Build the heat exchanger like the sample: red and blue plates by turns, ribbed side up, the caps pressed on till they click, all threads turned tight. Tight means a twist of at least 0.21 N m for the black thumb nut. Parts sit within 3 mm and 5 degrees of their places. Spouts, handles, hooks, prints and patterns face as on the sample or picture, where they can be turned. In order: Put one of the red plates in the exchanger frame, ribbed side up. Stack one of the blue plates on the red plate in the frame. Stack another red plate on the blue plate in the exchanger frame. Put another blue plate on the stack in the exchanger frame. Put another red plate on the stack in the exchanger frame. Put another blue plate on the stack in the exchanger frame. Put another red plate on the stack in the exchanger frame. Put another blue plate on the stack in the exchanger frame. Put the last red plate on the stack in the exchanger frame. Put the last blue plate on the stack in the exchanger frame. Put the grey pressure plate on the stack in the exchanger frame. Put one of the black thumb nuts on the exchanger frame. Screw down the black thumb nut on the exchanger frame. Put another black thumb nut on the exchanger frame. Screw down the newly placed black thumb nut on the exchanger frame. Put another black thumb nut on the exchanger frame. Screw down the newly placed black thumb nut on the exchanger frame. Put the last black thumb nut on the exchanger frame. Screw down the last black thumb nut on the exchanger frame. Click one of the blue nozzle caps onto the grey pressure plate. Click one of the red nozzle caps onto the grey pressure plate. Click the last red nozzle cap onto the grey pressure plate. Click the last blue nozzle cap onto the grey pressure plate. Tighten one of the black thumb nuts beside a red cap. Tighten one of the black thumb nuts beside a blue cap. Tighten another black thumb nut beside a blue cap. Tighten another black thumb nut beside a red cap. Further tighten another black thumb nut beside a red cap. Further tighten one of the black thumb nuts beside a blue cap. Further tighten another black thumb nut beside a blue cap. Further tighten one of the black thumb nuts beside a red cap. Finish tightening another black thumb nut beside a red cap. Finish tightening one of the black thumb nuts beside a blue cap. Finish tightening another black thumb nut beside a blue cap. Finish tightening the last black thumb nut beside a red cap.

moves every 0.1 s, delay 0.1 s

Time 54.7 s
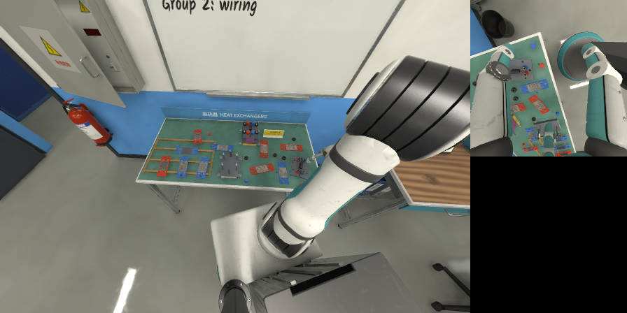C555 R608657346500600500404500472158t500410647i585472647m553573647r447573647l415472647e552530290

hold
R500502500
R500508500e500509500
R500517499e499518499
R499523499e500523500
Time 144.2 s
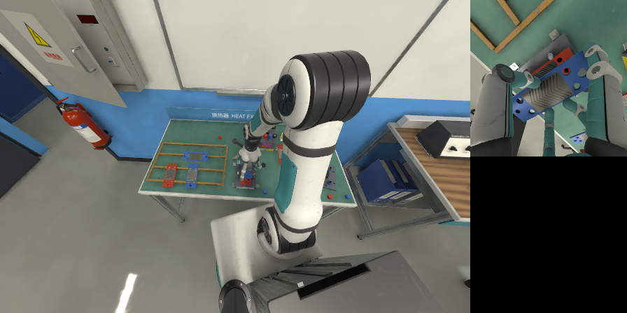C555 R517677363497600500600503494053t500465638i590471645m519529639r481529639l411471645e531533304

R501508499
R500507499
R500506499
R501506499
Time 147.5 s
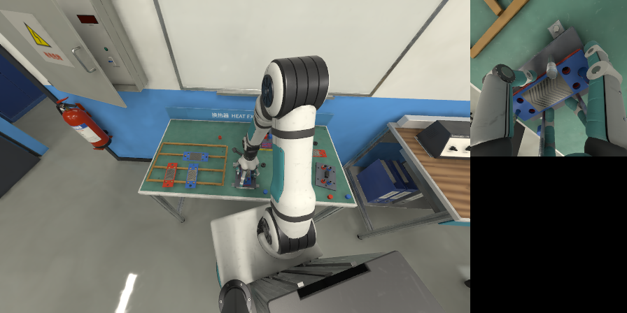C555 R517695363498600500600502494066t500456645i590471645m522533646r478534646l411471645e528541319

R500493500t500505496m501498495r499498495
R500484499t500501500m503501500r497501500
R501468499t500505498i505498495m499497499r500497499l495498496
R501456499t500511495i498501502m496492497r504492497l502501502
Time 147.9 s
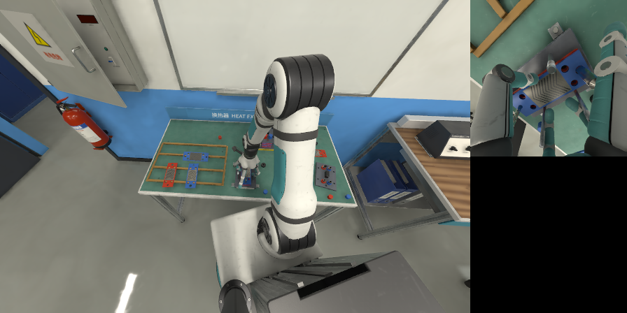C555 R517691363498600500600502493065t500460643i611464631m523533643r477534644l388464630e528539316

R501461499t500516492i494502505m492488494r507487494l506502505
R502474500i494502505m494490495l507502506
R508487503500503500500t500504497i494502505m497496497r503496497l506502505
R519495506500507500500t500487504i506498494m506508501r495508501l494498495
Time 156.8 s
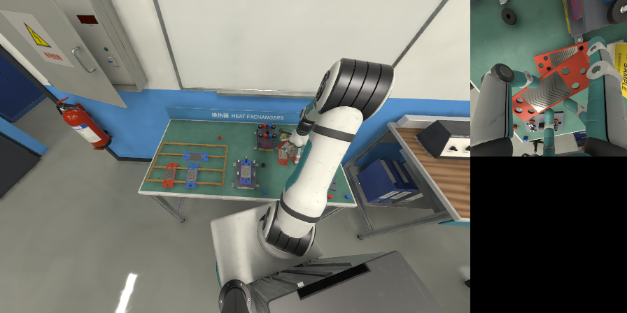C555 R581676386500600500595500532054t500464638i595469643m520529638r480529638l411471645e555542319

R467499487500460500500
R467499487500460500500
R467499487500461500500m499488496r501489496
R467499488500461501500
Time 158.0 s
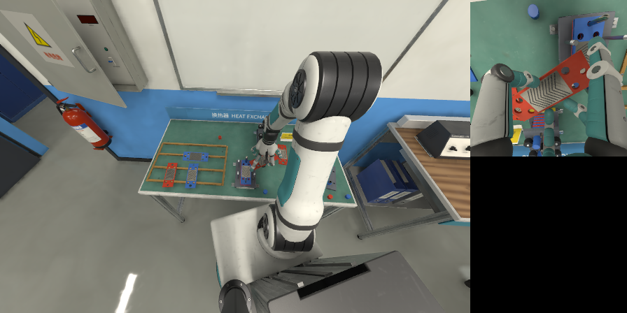C555 R537676371501600500447500585054t500464638i595469643m520528638r480529638l411471645e538534307

R468499488500461501500
R469499488500461500500
R469499489500462500500
R473499490500467501500
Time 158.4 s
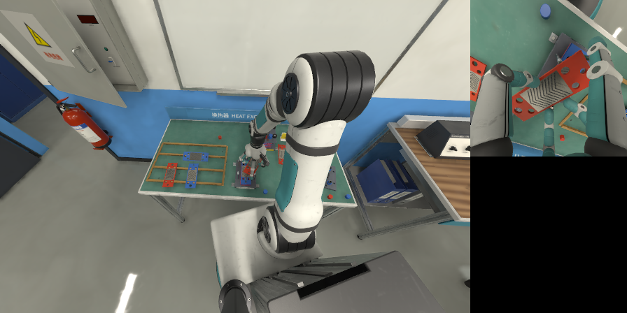C555 R523676366501600500409501541054t500464638i595469643m520528638r480529638l411471645e533533304

R479499491500473501500t500516490m501488496r499488497
R487501494500483501500
R494503497500492500500
R499503499500497500500
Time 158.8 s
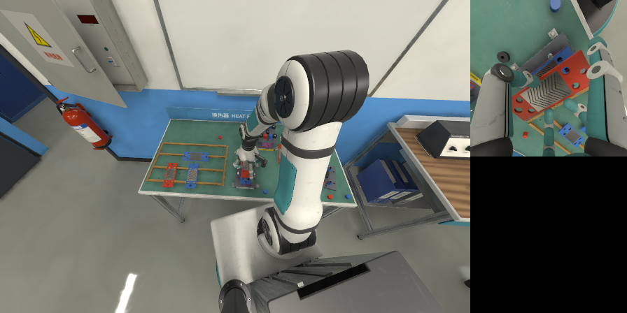C555 R515676363500600500400500507054t500464638i595469643m520528638r480528638l411471645e530533303

R500500499
hold
hold
Rm502488497r498488496
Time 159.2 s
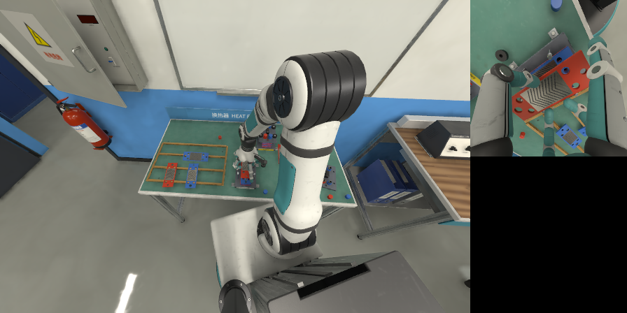C555 R515677363500600500400500506054t500464638i595469643m520528638r480528638l411471645e530533303

hold
R502500500
R503500500
hold
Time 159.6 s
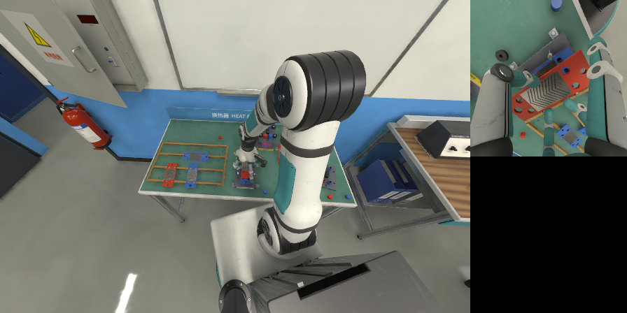C555 R515677363500600500400500506054t500464638i595469643m520528638r480528638l411471645e530533303

hold
Rt500517490m503488496r497488496
hold
R500500500
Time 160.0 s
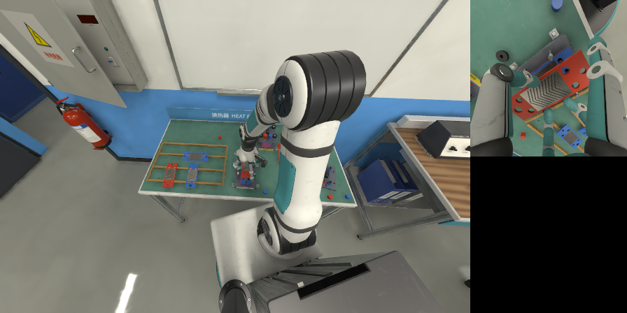C555 R515677363500600500400500506055t500464638i595469643m522528639r479528638l411471645e530533303

R499501500
R499502499
R500503499m499489496r501489496
R501504499
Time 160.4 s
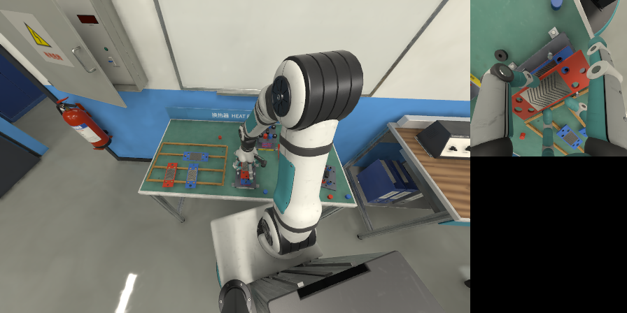C555 R514678363500600500400500506056t500464638i595469643m523528639r477528639l411471645e529533304

R501505499
R501506499
R501506499
R501506500500501501500m498489495r502489495
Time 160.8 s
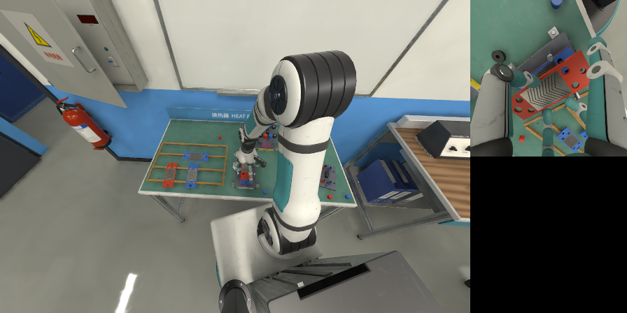C555 R514681363500600500400500506056t500464638i595469643m523528639r477528639l411471645e529534306

R501507499
R501509499500500500500
R501512499
R502515499
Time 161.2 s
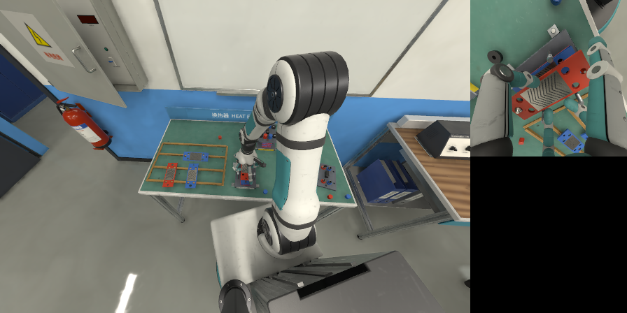C555 R514684363499600500400499507055t500464638i595469643m521528638r479529638l411471645e528535309

R502516498
R502515499
R501515499
R501513499
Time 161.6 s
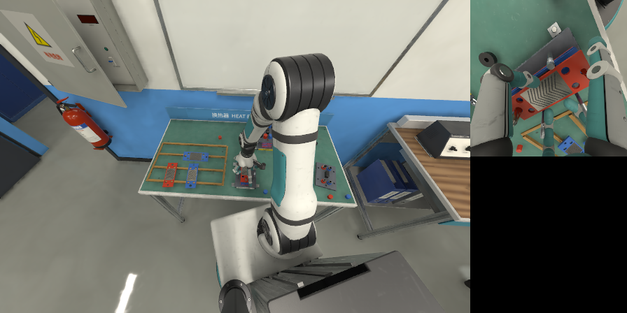C555 R514690363500600500400500507055t500464638i595469643m521528638r479529638l411471645e527538315

R502508499
R502504499
hold
Rt500509495m500495499r500495499
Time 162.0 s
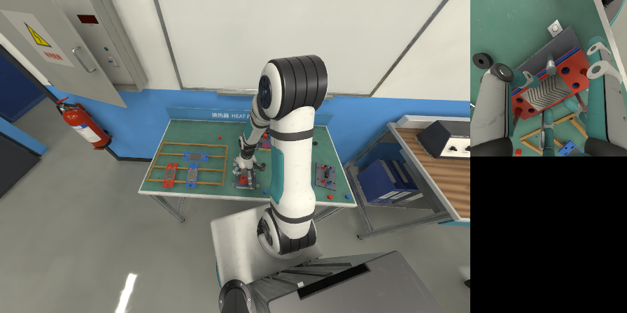C555 R514693363500600500400500507055t500464637i595469643m521529638r479529638l411471645e526540318

Rt500500501m500499500r500499500
Rt500499501m500500501r499500501
R501501499m501501502r499501502
Rt500499501m502501502r498501502
Rt500498502m502501502r498501502
Rt500498503m503501503r497501503
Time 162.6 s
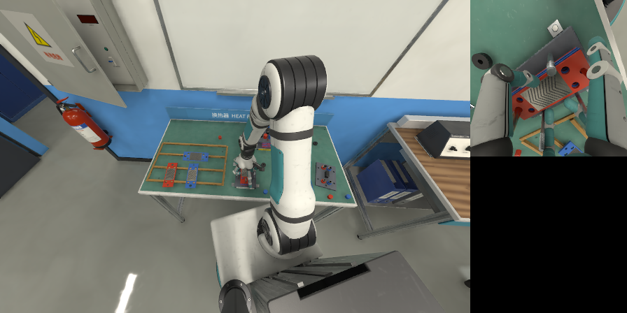C555 R514693363500600500400500506057t500464638i595469643m521530640r479531640l411471645e526540318

Rm503501503
Rt500497502r497500502
Rt500496502
hold
hold
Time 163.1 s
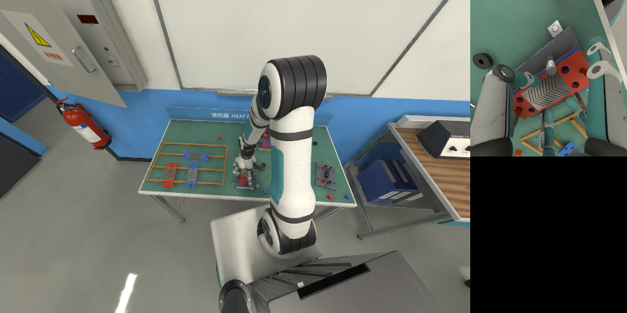C555 R514693363500600500400500507060t500464640i595469643m523532643r478532642l411471645e526540318

R502494498t500499500i518494486m502501500r498500500l476492484
R502485499t500500499i515495489m500499497r500499497l481494488
R501469499r500498497l484495489
R502457499i506498494m500497496r500498497l492497493
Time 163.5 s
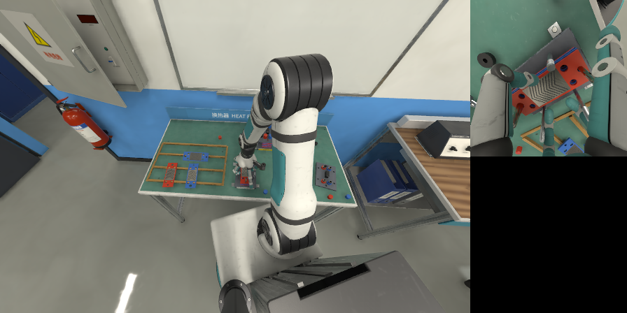C555 R515689363500600500400500506062t500461640i608465633m522533642r478532641l393465635e527539315

R506457498500504500500
R511466498500510500500i503499497m501499499
R520481497499520500500m500501501r500500501l499500499
R530493496499529501500
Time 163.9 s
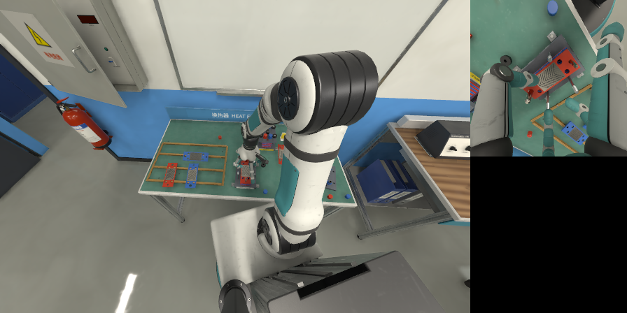C555 R518673363500600501401500517060t500461640i610464632m523530639r477531639l387463629e531532301

R537499495500535500500
R540499494500538500500i503499497
R540499494500539500500
R540500494500539499500
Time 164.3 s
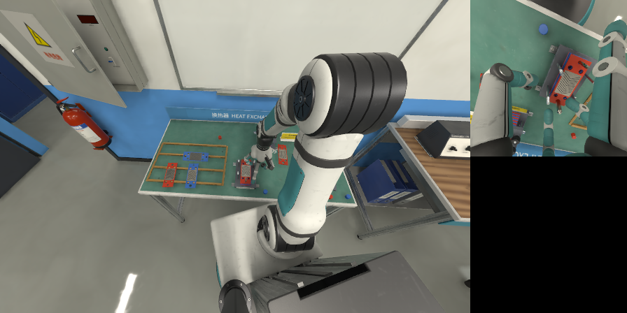C555 R533672360499600500424499565061t500461640i611464631m523531640r477531640l387463629e536530297

R539500494500538499500
R539500494500538500500
R540499494500539500500
R540500494499539499500
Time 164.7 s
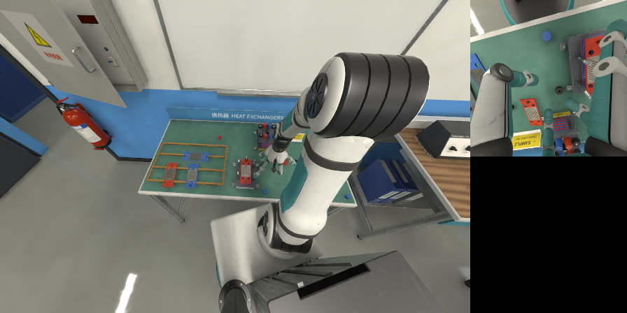C555 R550672358499600501473499596061t500461640i612464630m523531640r477531640l387463629e540530295

R539500494499539499500
R539500494500538499500
R539499495500538499500
R539499494500539500500
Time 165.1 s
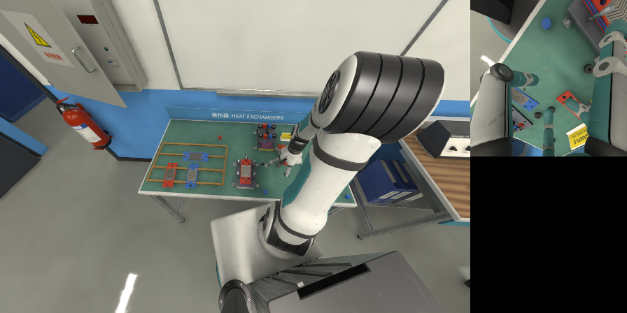C555 R567672356499600500531500595061t500461640i612464630m523531640r477531640l387463629e545530295

R539500494500539500500
R539500494500538499500
R539499494499538499500
R539500494499539499500
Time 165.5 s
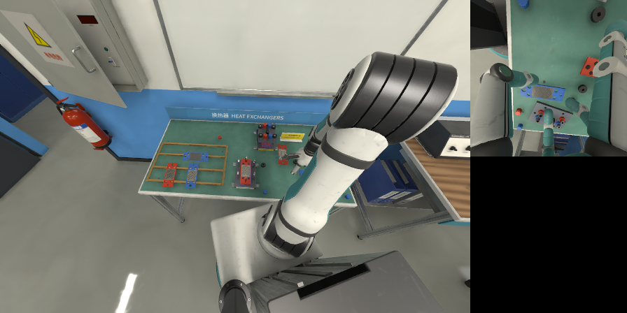C555 R584672354499600500579500562061t500461640i612464630m523531640r477531640l387463629e550532297

R538506494500538499500
R536512495500536500500
R530525496500530500500
R523536496500522499500
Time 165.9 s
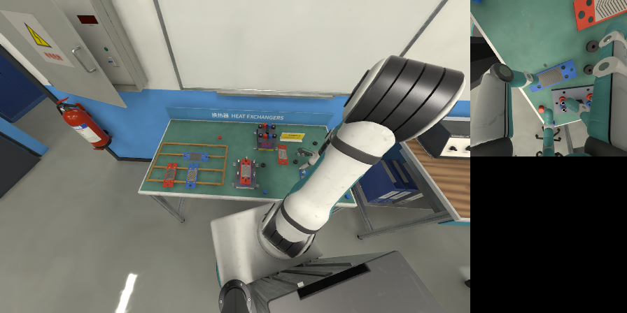C555 R600676352499600500599501511061t500461640i612464630m523531640r477531640l387463629e558534300

R512542497500513499500
R505540499500506499500
R500529499
R499517500
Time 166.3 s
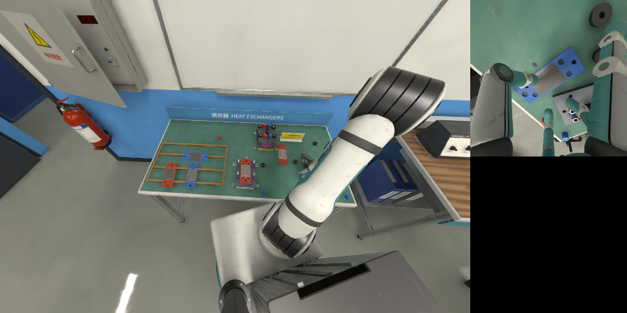C555 R605694350499600499600501493061t500461640i612464630m523531640r477531640l387463629e570543310

R499507500
hold
hold
hold
hold
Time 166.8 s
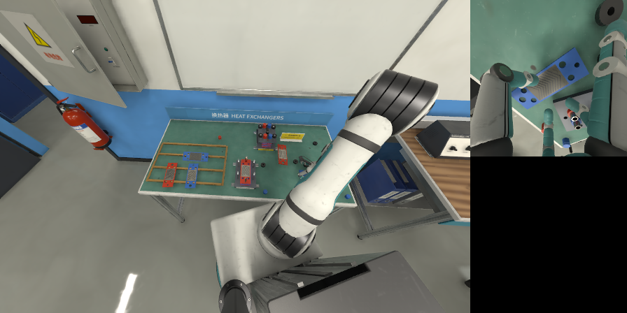C555 R605697351500600500600500494061t500461640i612464630m523531640r477531640l387463629e572545313

hold
R499499499
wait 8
R499506500
R499513500
R499514499
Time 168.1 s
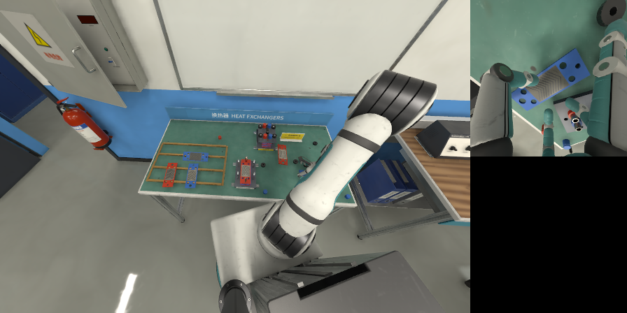C555 R604699351500600500600500494061t500461640i612464630m523531640r477531640l387463629e572546314

R500511499
R500509499
R499507499
R499504499
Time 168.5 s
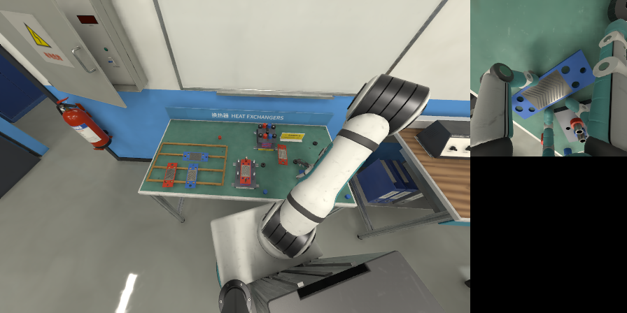C555 R604704351500600500600500494061t500461640i612464630m523531640r477531640l387463629e575549317

R500502499
R500502499
Rt500501500i501500499m499498498
Rm497495494
hold
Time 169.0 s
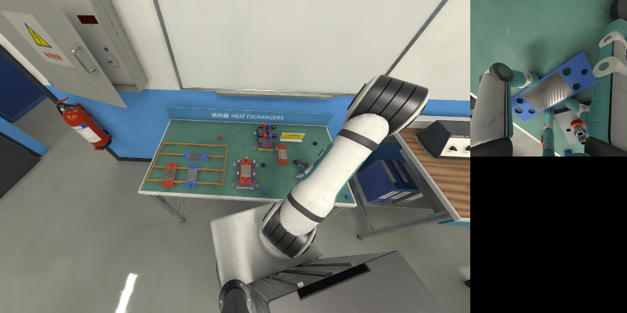C555 R605704351500600500600500494061t500461640i612464630m522531640r477530640l387463629e576550318

Rt500502500m500500501
Rt500507498i501500499m499498501r503497499l502501502
Ri499500500l504501504
Ri499500501m498496499r503496498l506502505
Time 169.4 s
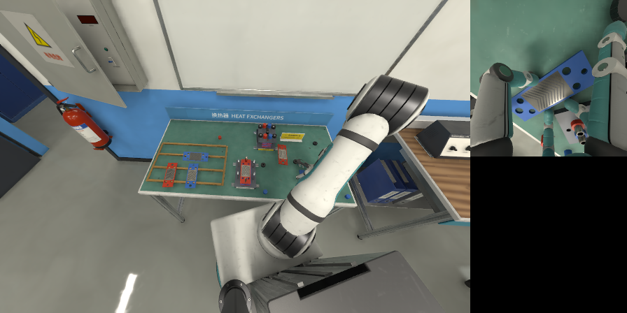C555 R605704351500600500600500494058t500463639i610464632m521530638r478530640l388464630e576550318

hold
hold
Ri500500499l502501502
R499500499
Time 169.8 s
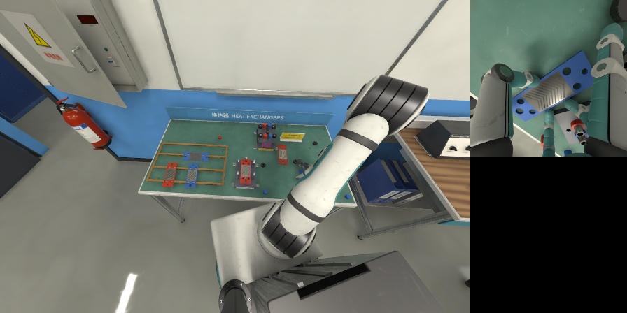C555 R605704351500600500600500494057t500463639i609465633m521530638r479530639l394466634e576550318

hold
R499499499t500504498i497501502r501496499
R499498499i498501502m498495498l500500499
R499497499
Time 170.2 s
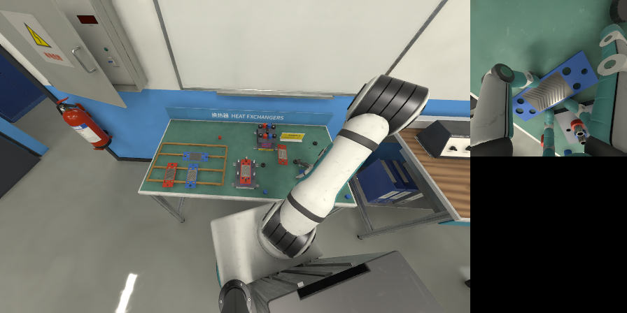C555 R604704351500600500600500494056t500464638i607465633m521530638r479530639l395466636e575549317

R500494500t500504498i498501502m498496498r502497498l501500500
R500490500t500506497i497501503l502500502
R500486499t500507497i496501503m498496498r502497498l503501502
R499485499t500508496i496501503m497495497r502496498l504501503
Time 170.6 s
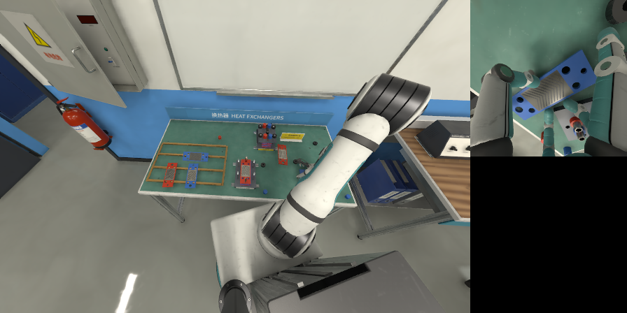C555 R604702351500600500600500494055t500464638i605466636m520529638r480529639l395466636e574548316

R499490499i498501501m497494497r502495498l504501503
R500496500t500509495i497501502m497493496r503494497l504501503
hold
Rt500511495i496501503m498492497r503493497l503501502
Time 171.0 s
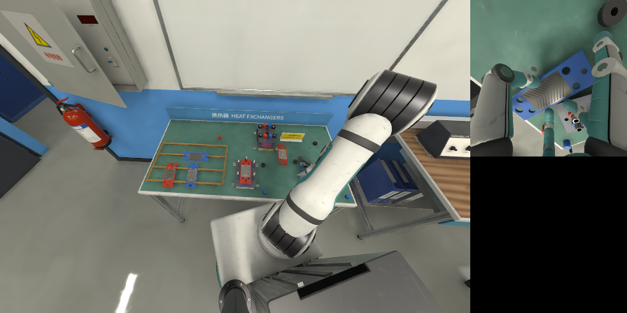C555 R604698351500600500600500494054t500464638i601467639m519529637r480529638l400467639e572546314

R499498499500499500500t500512494i496501502m498491496r503492497l503501501
R497493499500497500500
R492485500501493500500t500513493i497501501m497490496r503491496l503501502
R482469502501483500500t500514493i496501502l504501502
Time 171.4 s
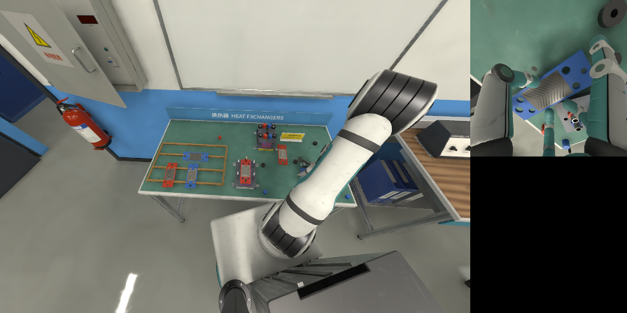C555 R604697351500600500600500496054t500464638i596469642m519529637r481529638l404469641e571545313

R472457503500473500500t500515492i496501502m497489496r504490496l505502503
R465457504500466500500i496502502m497489495
R462466505500463500500
R462480506500461500500i497501502r503490495l503501501
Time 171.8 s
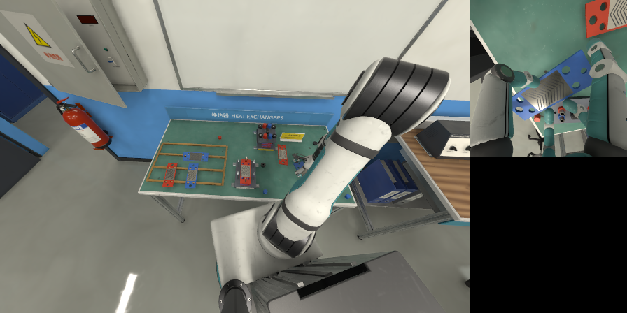C555 R593681352500600501595500532054t500464638i592470643m519529637r481529638l408470644e559536304

R462492505499461501500
R462499505499462501500
R462500506500462501500t500515491m498489495
R461500505500461501500
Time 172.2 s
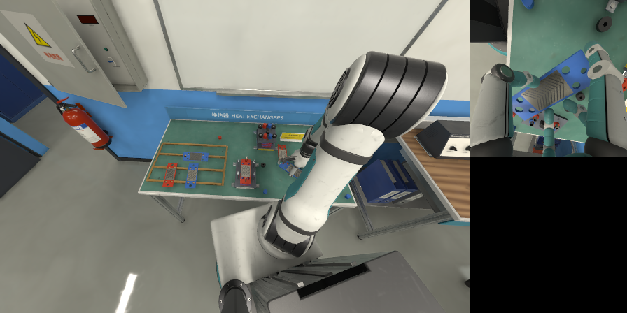C555 R577676355500600500562500579054t500464638i590471645m519529637r481529638l411471645e550532300

R462499505500461500500
R462499505500462500500m499488496r502489496
R462499505500462501500
R462499505500462501500
